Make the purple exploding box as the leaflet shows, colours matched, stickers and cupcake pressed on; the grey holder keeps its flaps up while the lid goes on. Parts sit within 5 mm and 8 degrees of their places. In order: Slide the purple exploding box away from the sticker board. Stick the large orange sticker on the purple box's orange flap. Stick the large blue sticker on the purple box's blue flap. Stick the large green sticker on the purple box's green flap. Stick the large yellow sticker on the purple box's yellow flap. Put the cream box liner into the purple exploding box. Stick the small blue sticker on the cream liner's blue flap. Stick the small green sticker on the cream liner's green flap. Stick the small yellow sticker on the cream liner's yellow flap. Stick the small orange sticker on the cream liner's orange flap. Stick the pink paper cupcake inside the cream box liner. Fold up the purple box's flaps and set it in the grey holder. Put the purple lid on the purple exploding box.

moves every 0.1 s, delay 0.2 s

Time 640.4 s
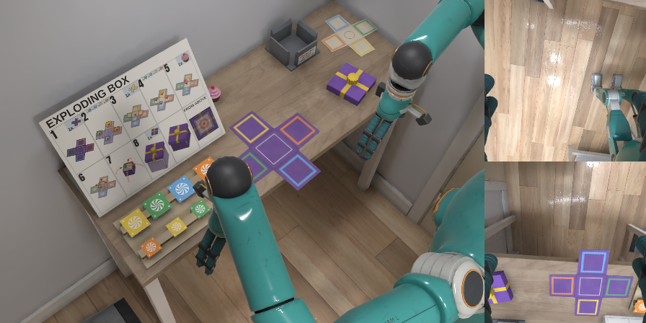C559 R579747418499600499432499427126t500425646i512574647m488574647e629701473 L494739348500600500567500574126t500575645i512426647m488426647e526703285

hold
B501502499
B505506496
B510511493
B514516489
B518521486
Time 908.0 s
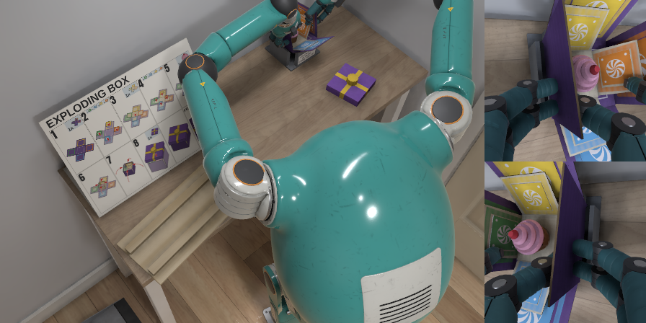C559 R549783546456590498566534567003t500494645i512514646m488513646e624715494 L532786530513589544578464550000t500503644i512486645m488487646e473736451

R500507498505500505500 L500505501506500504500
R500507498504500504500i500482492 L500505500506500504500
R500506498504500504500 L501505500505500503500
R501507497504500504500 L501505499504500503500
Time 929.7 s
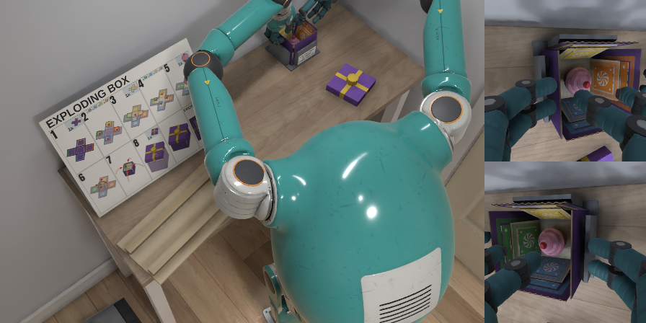C559 R547783549461592494569533565046t500468646i512531647m488531647e617718496 L528785534514592537577467554016t500517645i512484647m488484646e476735452

R521492471501496493500e526479490 L482495485507502494500m500500501
R525495464502495491500e530478487 L477497482508503493500
R526498462502495490500e527481487 L477496482507503492500
R527501462502495489500e524484487 L477498482507503493500
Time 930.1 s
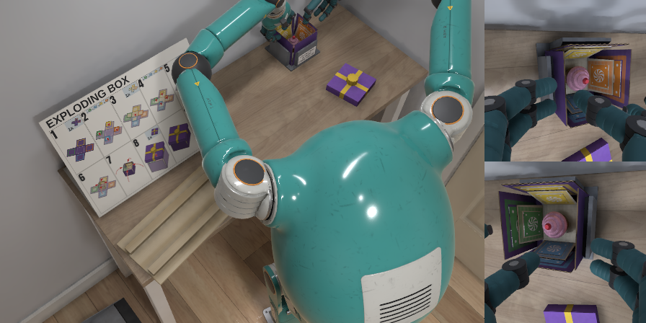C559 R552778543467594494568528567048t500467645i512532646m488532647e624712494 L524780530518589541576461551016t500517645i512484647m488484646e466734449

R526500462502494489500e521485487 L479497483507502493500
R526500461502494489500e520487487 L488498489
R526500462502495489500e519489487 L496499497501501499500
R525505465502495490500 L501501500500501500500
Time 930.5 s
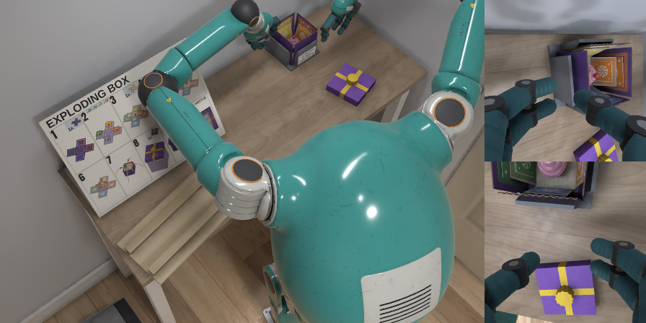C559 R564778526482598497566515574048t500467645i512532646m488532647e635704488 L515779522529581550573447543016t500517645i512484647m488484647e448739438

R523511468502496491500
R518517474501497494500
R513520480500498497500
R508514489
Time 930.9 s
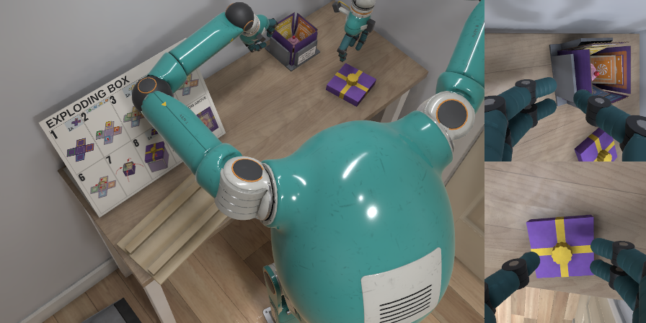C559 R575780510497600500562501579048t500467645i512532646m488532647e643701483 L514778521531580551573446542016t500517645i512484647m488484647e447739436

R503505496
hold
hold
R499511500
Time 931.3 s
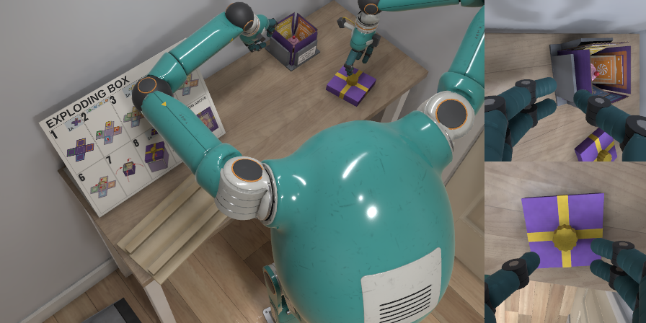C559 R579786505500600500560500580048t500467645i512532646m488532647e646703482 L514778521531580551573446542016t500517645i512484647m488484647e447739436

R499521500
R500522500e492505506
R500519500
R500517499
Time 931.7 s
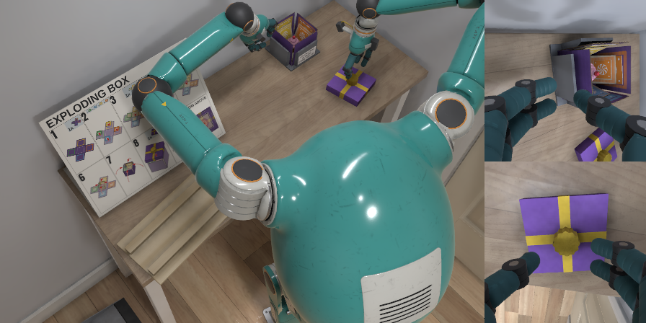C559 R579790505500600500561500580048t500467645i512532646m488532647e645704483 L514778521531580551573446542016t500517645i512484647m488484647e447739436

R500516499
R500513500
R500510500
R500505500
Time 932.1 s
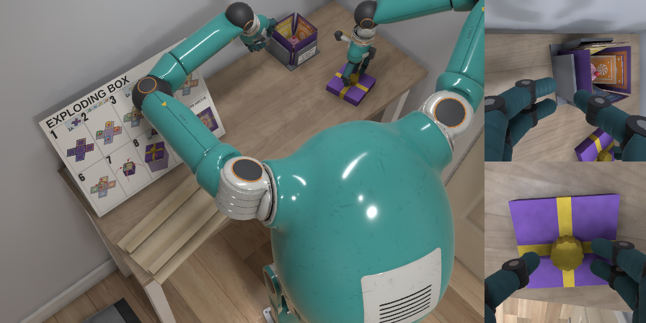C559 R579798504500600500560500580048t500467645i512532646m488532647e643706485 L514778521531580551573446542016t500517645i512484647m488484647e447739436

hold
hold
Rt500505500i500495500m500495500
hold
Rt500505500i500495500m500495500
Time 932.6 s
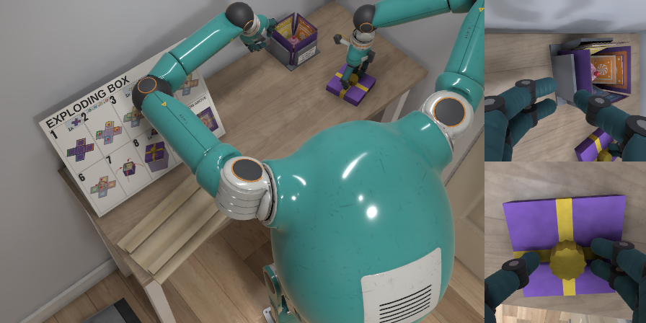C559 R579801505500600500561500580048t500467645i512532646m488532647e643708486 L514778521531580551573446542016t500517645i512484647m488484647e447739436

Rt500505500i500495500m500495500
Rt500505500i500495500m500495500
Rt500505500i500495500m500495500
Rt500505500i500495500m500495500
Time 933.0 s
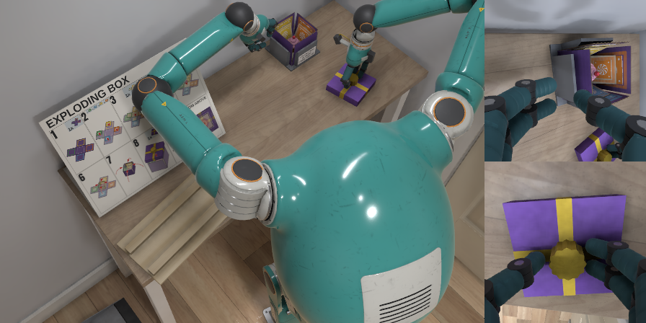C559 R579801504500600500561500580036t500473645i512526646m488526647e643708486 L514778521531580551573446542016t500517645i512484647m488484647e447739436

Rt500505500i500495500m500495500
Rt500501500i500495500m500499500
Rt500503499i500498499m500497499
Rt500509497i500494498m500493498
